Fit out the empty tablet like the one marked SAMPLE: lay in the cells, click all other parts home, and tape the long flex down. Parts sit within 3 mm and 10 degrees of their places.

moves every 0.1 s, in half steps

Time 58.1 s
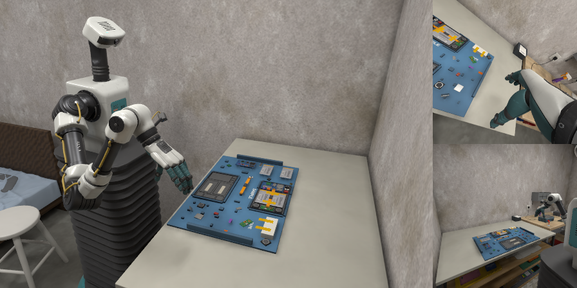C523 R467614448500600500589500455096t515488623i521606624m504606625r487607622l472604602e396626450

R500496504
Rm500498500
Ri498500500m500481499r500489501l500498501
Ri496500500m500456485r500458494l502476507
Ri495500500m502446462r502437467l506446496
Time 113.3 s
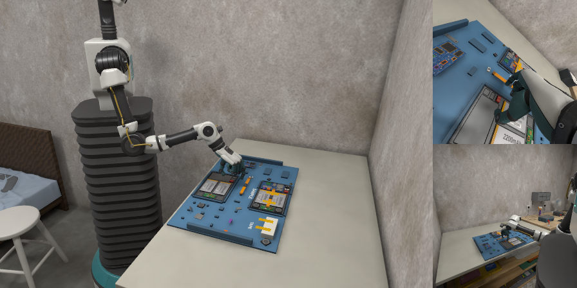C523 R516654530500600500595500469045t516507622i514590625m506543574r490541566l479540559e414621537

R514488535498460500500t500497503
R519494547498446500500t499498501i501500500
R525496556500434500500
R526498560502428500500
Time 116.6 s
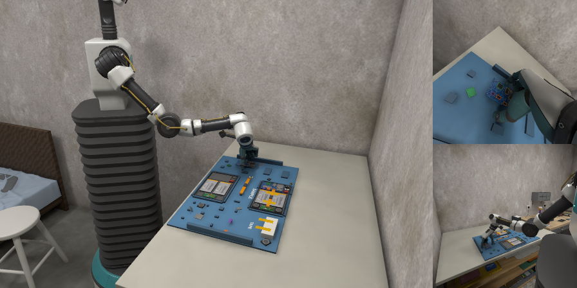C523 R533660568500600500535500593048t515504624i515589625m506543575r490541566l479540559e449605551

R498508502t500505492i500495492
R498510502i500496492
R498508502t500504492i500497492
R498506502t500505491i500496492
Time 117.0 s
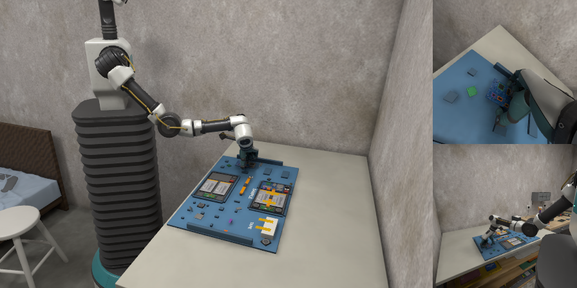C523 R533663568500600500536500593037t515511614i515582613m506543575r490541566l479540559e449605551

R498504502t501506492i501496493
Rt501505494i501495496
Rt499500501i500499500
Rt499501502i500497501m500500499r500500499
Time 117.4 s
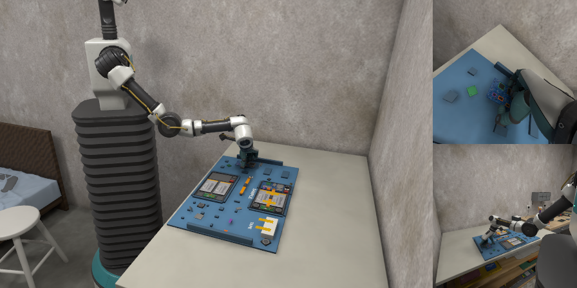C523 R533663568500600500535500594033t516514609i516580609m506543574r490541566l479540559e450605552

Rt499504502i500494500m500500497r500500497l500500497
Rt501507500i501493499
Rm500500497r500500497
R496496500t501505499i501496499m500500497r500500497l501501498
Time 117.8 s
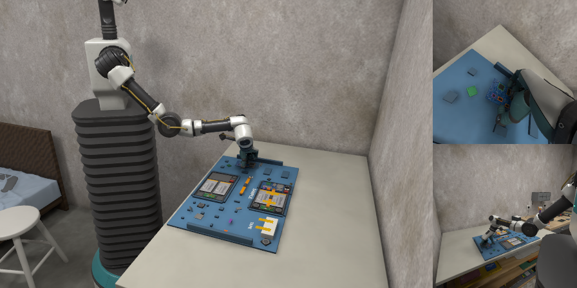C523 R533663568500600500535500594031t515515610i516578609m506543571r490541562l479540556e450605552

R496490500t500503499i500497499m500500497l500501498
R496480502m500500497r500501498l500500498
R496470500
R487468491
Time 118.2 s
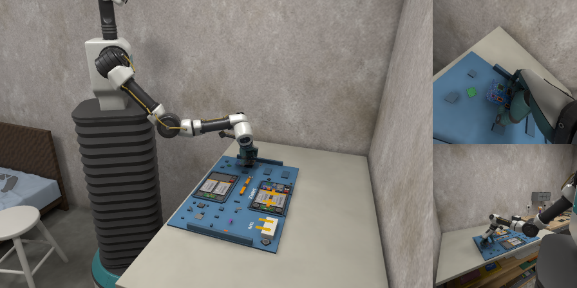C523 R533660568500600500536500593031t515515610i516578609m506544567r490541560l479540554e449606551

R473472478t500505499i500496499m500501498r499501499l500501499
R452482459t501506499i501495499r499501498
R436490442i501494499m500501497r500501498l500501498
R417496423r500501498
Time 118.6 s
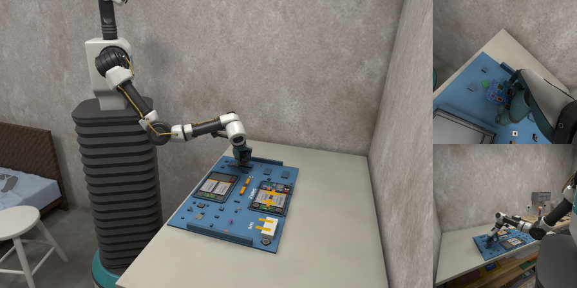C523 R523657558500600500536500593031t516516609i516577609m506545565r490543558l478541552e440611542

R407498414t500506499m500500498r500501498
R411500418500498500500
R422502431l500500499
R443506452
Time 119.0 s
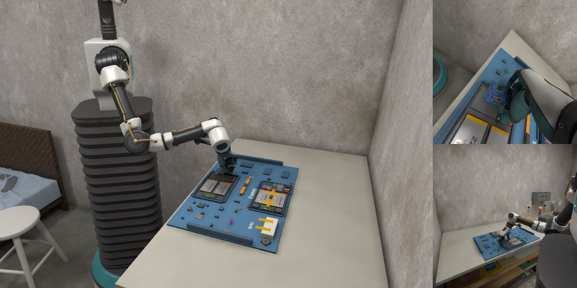C523 R506658542500600500535500594031t516516610i516577609m506545563r490543556l478541551e423613522

R462508468
R483506485
hold
hold
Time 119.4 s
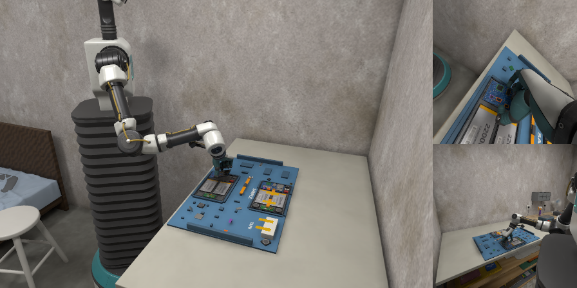C523 R503659539500600500535500594031t516516610i516577609m506545563r490543556l478541551e418611516

hold
hold
hold
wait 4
R500506502502504504500
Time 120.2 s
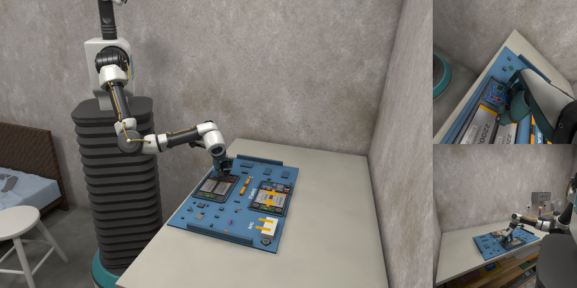C523 R503659539500600500535500594031t516516610i516577609m506545563r490543556l478541551e418611516

R502514502501506508500
R502516504501504508500
R502510504
R498504502
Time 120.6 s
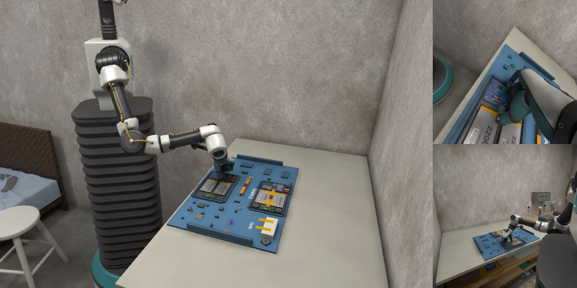C523 R503662540495600501537501593031t516515610i516577609m506545563r490543556l478541551e420612518

hold
hold
R498498502t500503499i500497499
Rt500499500i500499500
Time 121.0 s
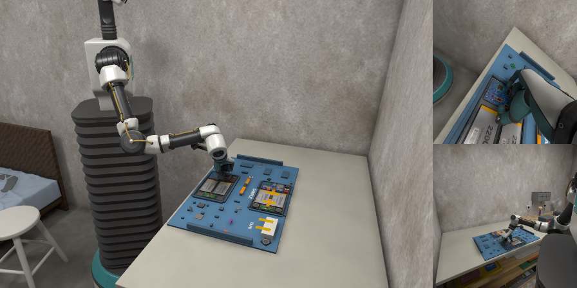C523 R503662540496600501537501593031t516515609i516577609m506545563r490543556l478541551e420612518

Rt499498503i499502503
Ri500502504
Ri500503504m500500501
Rt500499502
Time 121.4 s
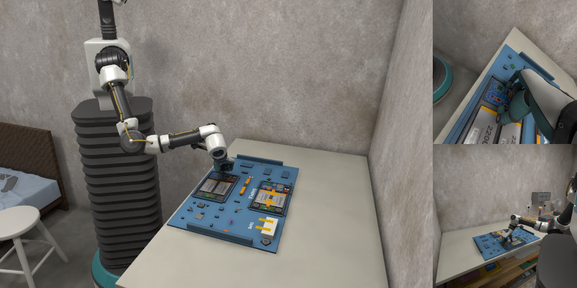C523 R503662540496600501537500593032t515515612i516578613m506545564r490543556l478541551e420612518

R500494500t500498501i500503502
R498482502i500504502
R498476494496500500500
R495482480488500501500m500499503r500499502l501499502
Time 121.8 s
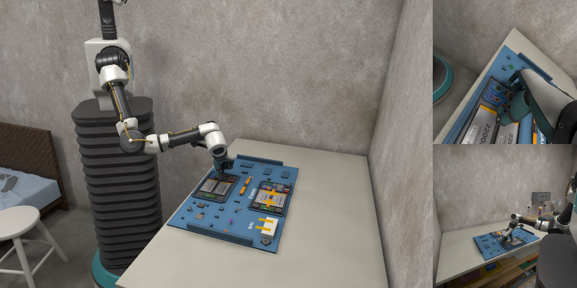C523 R503659538496600499537502593035t515513613i516582615m506545564r490543556l478541551e420611517

R494492468482500501500t500499500i500500499m500499505r500498506l501498505
R494500466480500501500t500498500m500500506r500499503l500499504
R496504472484500501500m500500506r500497504l500499502
R497504486i500501500r500498504l500500502
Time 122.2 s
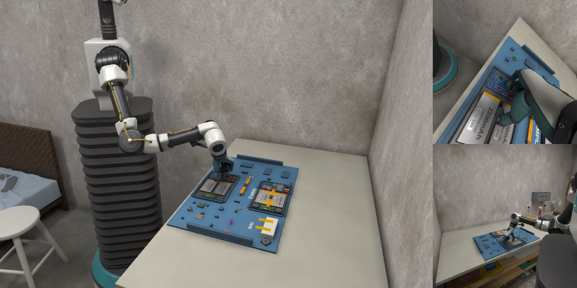C523 R502660531495599488537513592037t515511613i516582614m506544572r490540562l478539555e420610516

R498508498496500502500i499501500m500500503
R498514502496500502500
R496524502496500504500r500501502l501500502
R494532500494500504500
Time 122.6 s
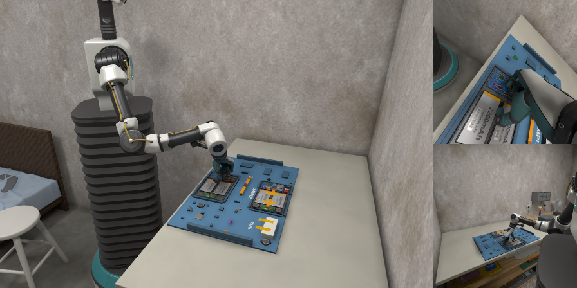C523 R503661532495599487537514592036t515511613i515579611m506544574r490540565l479539558e420611517

R492534498i500504503
R492530494496502506500i499506505l500500501
R491528491496502506500i499508507
Ri499509507
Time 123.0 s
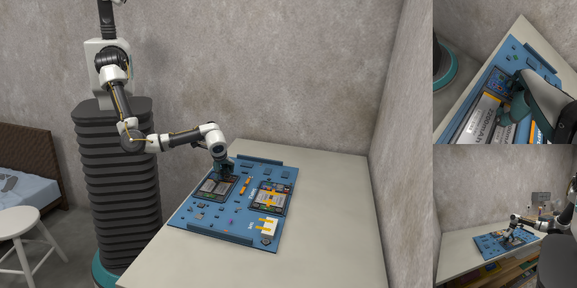C523 R503662532495599487537514592035t515511613i516578609m506544574r490540566l479539559e421611518

Ri499510508
R492526494t501505495i500498501
R494514494496500504500t502513493i501491498
R494500496498500502500t501512495i501490498
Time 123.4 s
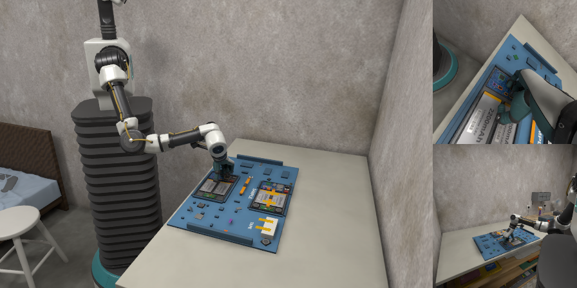C523 R502662532494599487537514592024t517520608i516573608m506544574r490540566l479539559e420611518

R496488496t501509498i502490500
R500476502500500498500t501508500i501495500
R500470504t501506500i501495500
R498470502
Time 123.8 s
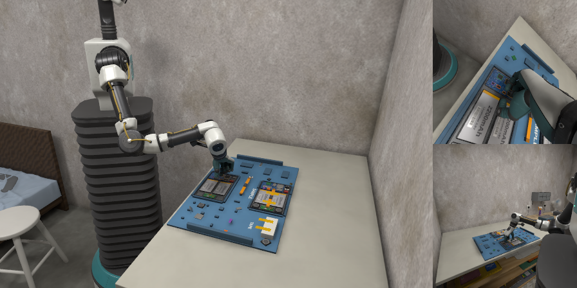C523 R502658531495599487537513592010t518529607i518565608m506544574r490540566l479539559e419610515

R499480492500508500500t499496499i500497499
R502492474500518500500t500499500
R505498450502532500500t500499499i500498499
R508498430504546498500t500503499i500496499m500500498r500500498l500500499
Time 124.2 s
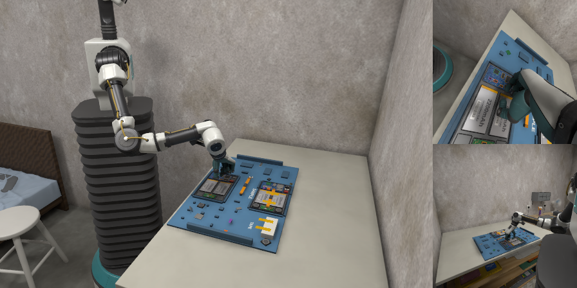C523 R503657524493599489551513585010t517528606i518563607m506544574r490540566l478539559e418607510

R510496408504560496500t500501500i500499500m500500501r500499500l500500501
R513496397504570494500t500503499i500498499m500500499r500500499l501500500
R513496391504574494500t500501501i500502501m500500501r500500501l501500501
R511498392502574494500
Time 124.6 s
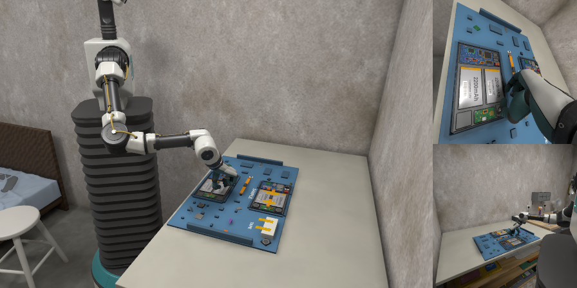C523 R506657503493600496585508552007t517531606i518562607m506544573r490540566l479539559e411598497

R511496392502572494500
R513496393501574492500
R513496389501576492500
R511498392499574492500
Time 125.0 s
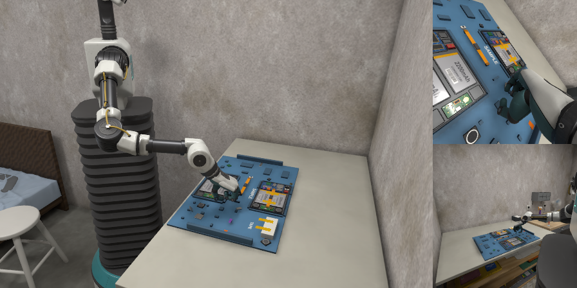C523 R509657481496600501600504503008t517531607i518563608m506544574r490540566l479539560e408592492

R510500402498566494500
R509502420498556496500
R508506444498542496500
R504510464498528498500
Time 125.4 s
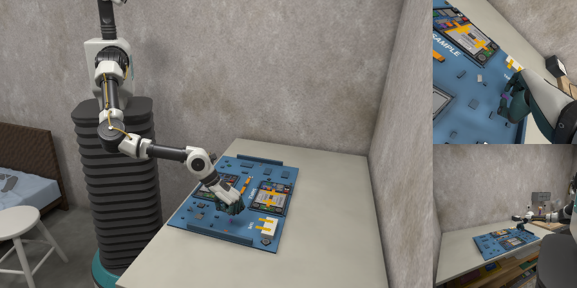C523 R511658466500600501595500468008t517531607i518563608m506544574r490540566l479539560e410594494

R501506484498514500500
R498502496498506500500
hold
hold
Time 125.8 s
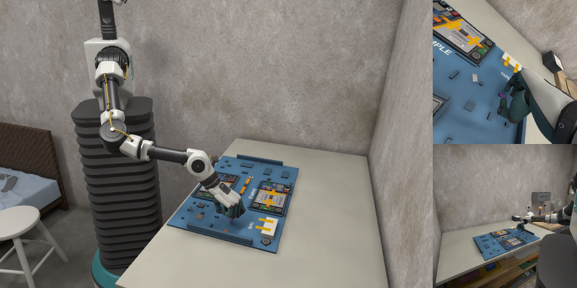C523 R511659464500600500593500464008t517531607i518563608m506544574r490540566l479539560e411595495

hold
hold
R500496502
R500496504
hold
R500496504
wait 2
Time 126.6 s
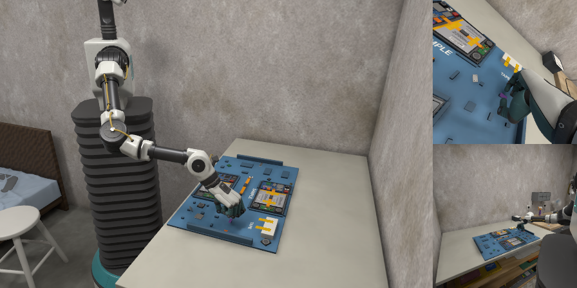C523 R511659465500600500593500464008t517531607i518563608m506544574r490540566l479539560e411595495

R506508500
R510518499
R510520499
R506512500
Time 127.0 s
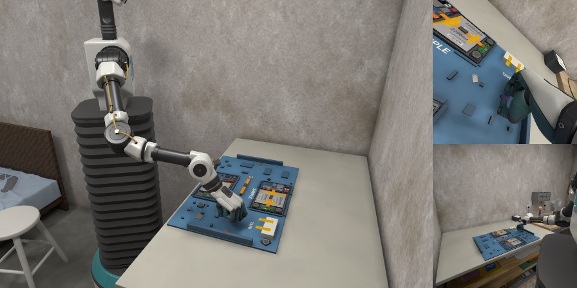C523 R513662464500600500593500464008t517531607i518563608m506544574r490540566l479539560e414598498

R500506502
hold
hold
hold
hold
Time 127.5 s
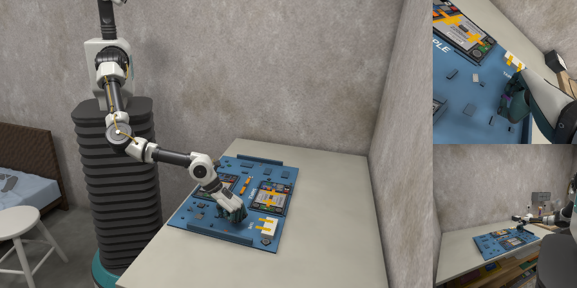C523 R513663464500600500593500464008t517531607i518563608m506544574r490540566l479539560e415599499

R500496502t500505500i500495500
hold
Ri500495500
Ri501495500
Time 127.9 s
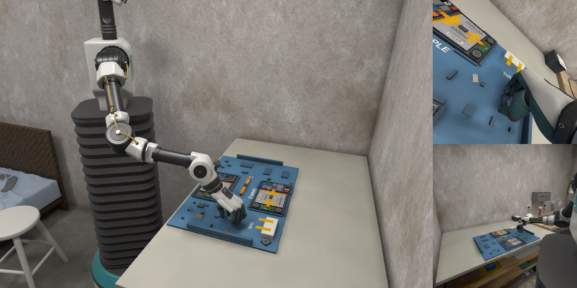C523 R513663464500600500593500464000t517535607i518558608m506544574r490540566l479539560e415599499

Rt500501500i501495500
Rt500502500i501495500
Rt500501498i500498498
Rt501504496i501496496m500500497r500500497l500500497
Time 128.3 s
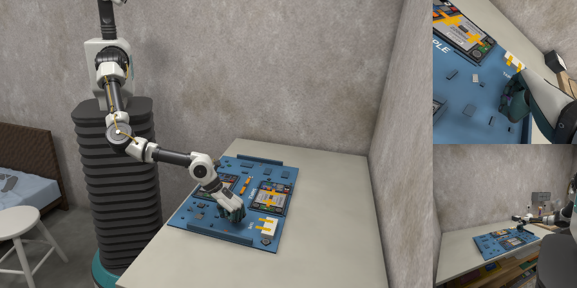C523 R513663464500600500593500464000t517535607i519555608m506544574r490540566l479539560e415599499

Rt501507495i501493495
R500492502m500500497r500500497
R498488502t501509496i501492496m500500497r500500497l501500498
R498478502m500500497r500500497l501501498
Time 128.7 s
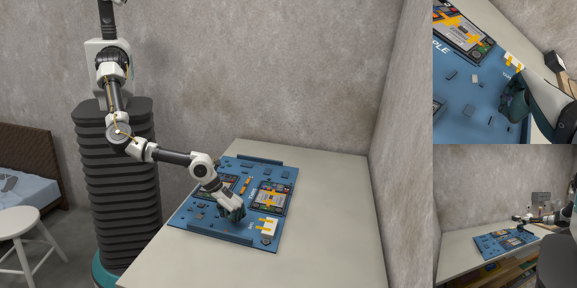C523 R513662464500600500593500464000t518535606i519555608m507544569r490540562l479540556e415598499

R498472506m500500497r500500497l501501498
R497468518500498500500m500500497r500500497l500500498
R492474534
R486482557m500500497r500501497l500500498
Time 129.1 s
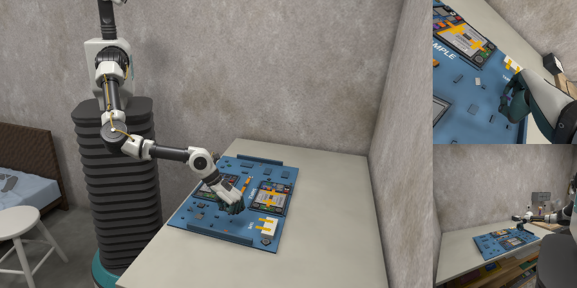C523 R512657468500600500594500465000t518535607i519555608m507544566r490540559l479540554e412596496

R481492579
R475496603
R472498619m500501498r499501499l500501499
R472498626
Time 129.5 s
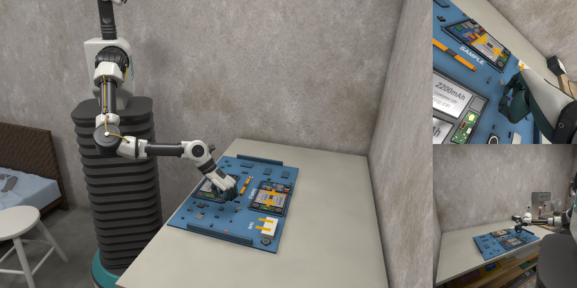C523 R507657488500600500594500465000t518535607i519555608m507545563r490541557l479541552e404600497

R472498624
R472498626r500502499l500501499
R474498625
R474498627
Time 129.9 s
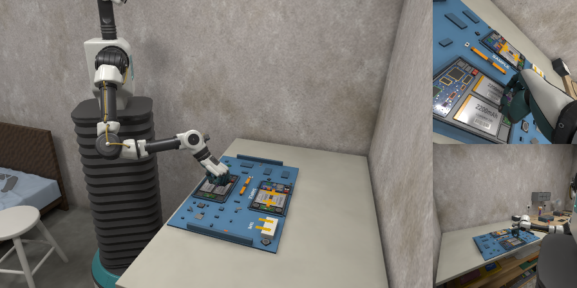C523 R501657513500600500594500465000t518535607i519555608m507545563r490543556l478542551e398612511

R474500621
R475506611
R480514593
R485518571
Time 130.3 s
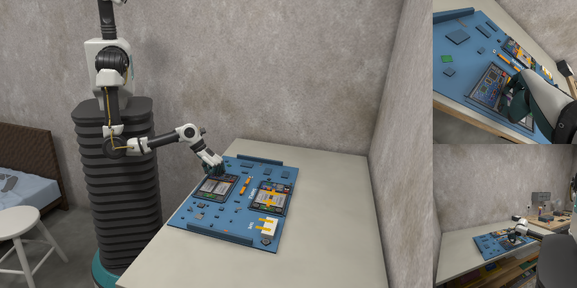C523 R497659534500600500594500465000t518535607i519555608m507545563r490543556l478542551e395623535

R491516548
R494508524
hold
hold
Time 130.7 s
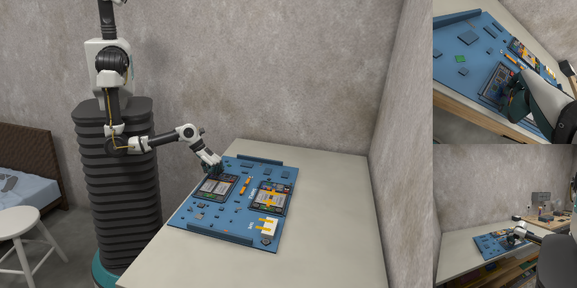C523 R496660538500600500594500465000t518535607i519555608m507545563r490543556l478542551e394625544

hold
hold
hold
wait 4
R502502502492514503500
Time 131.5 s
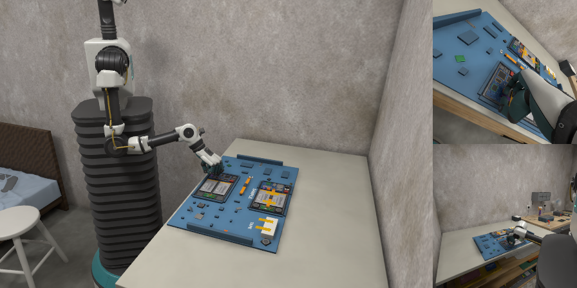C523 R496660538500600500593500465000t518535607i519555608m507545563r490543556l478542551e394625544

R504508502486526505500
R504508506488522503500
R502506504494510502500
hold
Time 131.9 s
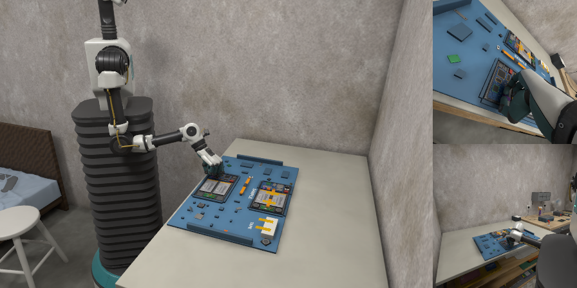C523 R496662539497600493588499453000t517535607i519555608m507545563r490543556l478542551e396626552

R500502500
R500500500
hold
hold
hold
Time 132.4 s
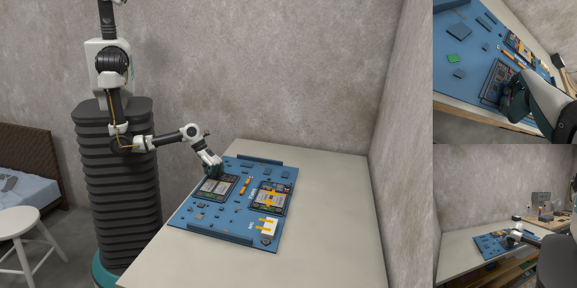C523 R496663538497600493588499453000t517535606i519555608m507545563r490543556l478542551e397626552

Rt501508496
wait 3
R500496502
R500494502502498500500
R500494504506492498500
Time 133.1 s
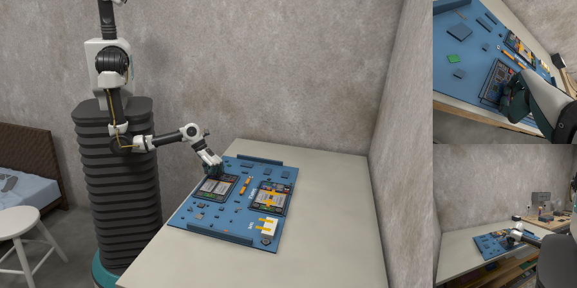C523 R496662538497600494589500454000t517535606i519555608m507545563r490543556l478542551e397626551

R502494506508486497500
R500498506508488497500
R500500504504494498500
hold
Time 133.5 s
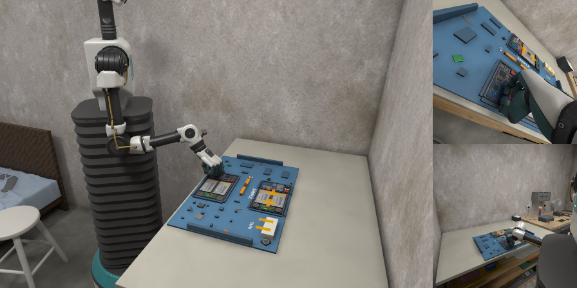C523 R496662539499600498592500460000t517535606i519555608m507545563r490543556l478542551e395626547

hold
hold
Rt501506497i501493496
Rt500502499i500498499
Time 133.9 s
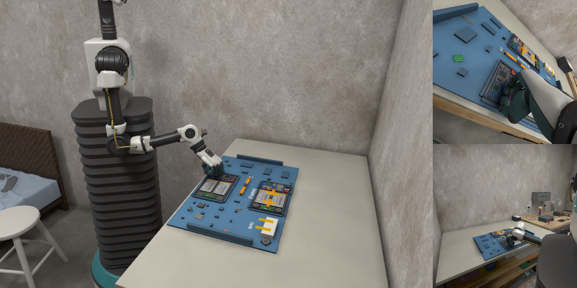C523 R496662539499600498592500460000t517535606i519555608m507545563r490543556l478542551e395626547

Rt500499500i500501500
Rt500496501i499503500
Ri499504500
Rt500499500i499505500m500499504r500498504l500498503
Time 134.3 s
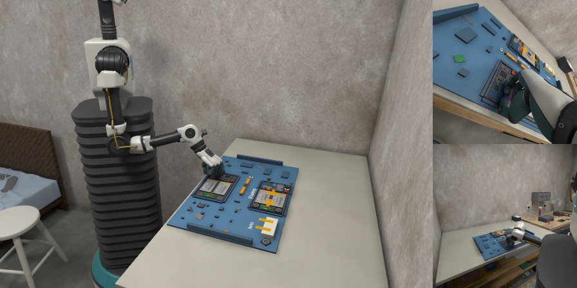C523 R496662539499600498592500460006t517531607i518559609m507545563r490543556l478542551e395626548

Rt501501499m500499506r500499504l500499503
R500490502i500501499m500500507r500498507l501498506
R498484502500500502500t500501500m500500506l501500503
R482486501505500508500m500500502r500500503l500500503
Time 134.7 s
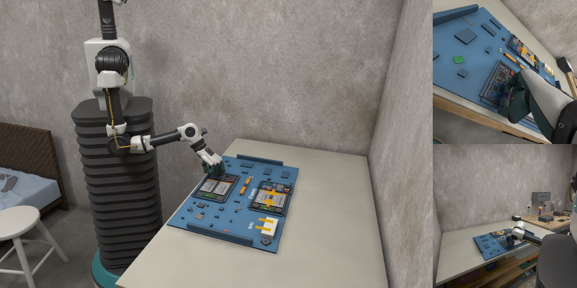C523 R496661539498600499592501460005t517533606i518561608m507544571r490540563l479540556e395626548

R466496500509500513500m500500502r500500502l500500502
R470504500509500511500m499500502r500500502
R486506501
R498514502502500504500m500500502r500500501l500500501
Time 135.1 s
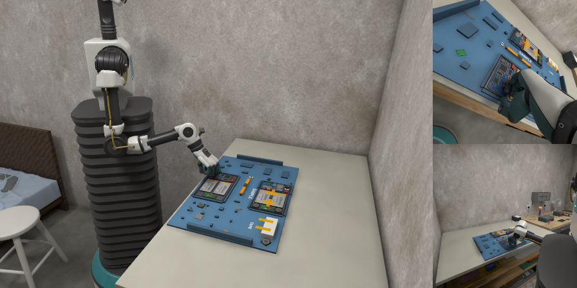C523 R491662539492600504591508460004t517533607i518561607m506544573r490541565l478540558e393625544

R500524502500500506500
R498532502499500508500l501499501
R494540502501500508500i499502503
R492538503501500508500
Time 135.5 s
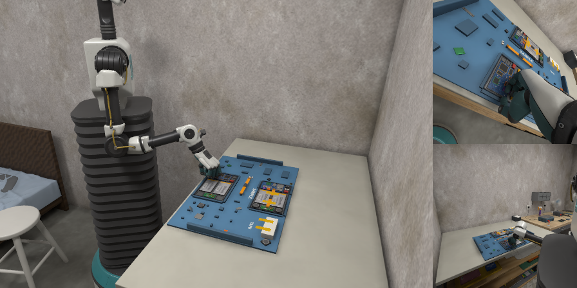C523 R492664538492600504591509460002t517533606i519557602m506544574r490541566l479539559e395625544

Ri498505508
Ri498506509
Ri498507510
Rt501500501i498508511
R490524507502500506500i497510512
R492508507500500504500i497511513
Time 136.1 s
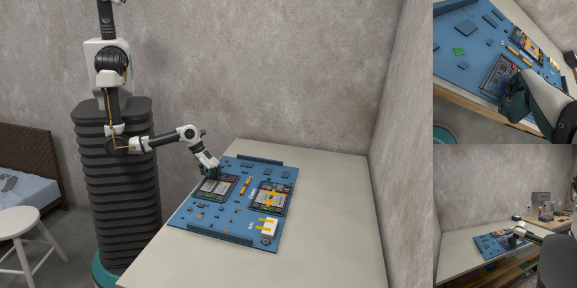C523 R492663538492600504591509460002t518534607i519556603m506544574r490541566l479539559e395625543

R492496507500500502500i497512512
R494492506500498500500
R496488506i498510505
R498482504
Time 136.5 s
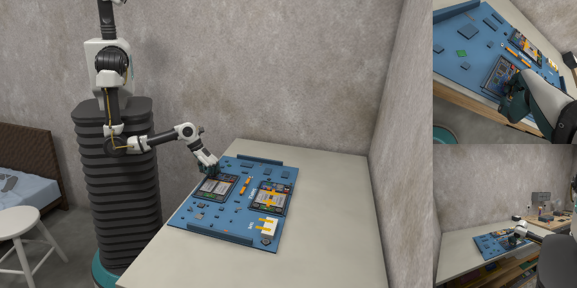C523 R491661539493600504592508461005t518533607i517563613m506544574r490541566l479539559e393625543

R498480504i499505500
Ri501497496
Ri501493495
R500496502i501494496
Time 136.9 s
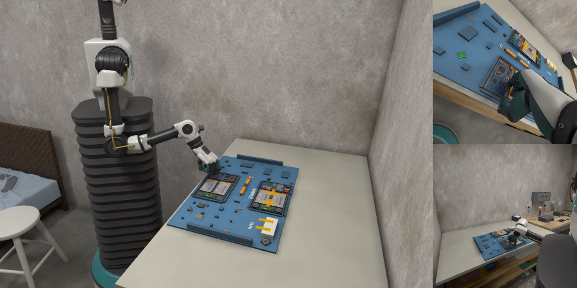C523 R490658539492600504592509461006t518533607i517564610m506544574r490541566l479539559e393625543

hold
R500496500498502500500t499494499i499505498
R499492490494506502500t499491499i499508499
R494488476490514503500t499492500
